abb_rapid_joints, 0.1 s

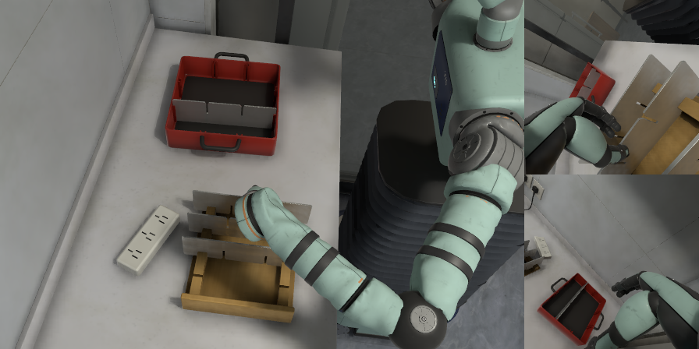R joints 147 62 -68 112 -116 128 -139, 349 -64 483, 0 0 -100, 100 0 0, 81, tips 13 -10 103, 18 89 104, 3 90 105. L joints 40 72 -25 107 126 -80 -41, 481 268 103, 20 -1 -98, 1 100 0, 20, tips 13 -23 105, 20 -56 106, 5 -56 105. Torso joints 183. Base. Camera 462 786 964, 0 -59 -81, -99 -10 7
T_ROB_R: MoveAbsJ [146.7,61.5,-67.7,112.5,-116.2,127.7,-139.1], vmax, fine, tool0;
T_ROB_R: g_MoveTo 80.6;
T_ROB_R: Set_thumb [12.6,-10.3,103.3];
T_ROB_R: Set_index [17.8,89.0,104.3];
T_ROB_R: Set_middle [3.4,89.6,105.3];
T_ROB_L: MoveAbsJ [39.6,72.4,-24.7,106.8,125.7,-79.6,-40.7], vmax, fine, tool0;
T_ROB_L: g_MoveTo 19.9;
T_ROB_L: Set_thumb [12.6,-23.2,104.5];
T_ROB_L: Set_index [19.5,-55.5,105.5];
T_ROB_L: Set_middle [5.5,-55.9,105.2];
Set_torso [183.3];
Set_base [0.0,0.0,0.0];

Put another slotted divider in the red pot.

T_ROB_L: MoveAbsJ [37.7,70.7,-25.4,106.6,122.0,-77.8,-41.8], vmax, fine, tool0;
T_ROB_L: g_MoveTo 17.1;
T_ROB_L: Set_thumb [12.6,-25.3,104.0];
T_ROB_L: Set_index [19.5,-54.5,105.1];
T_ROB_L: Set_middle [5.5,-54.8,105.2];
Set_base [-0.1,0.0,0.0];
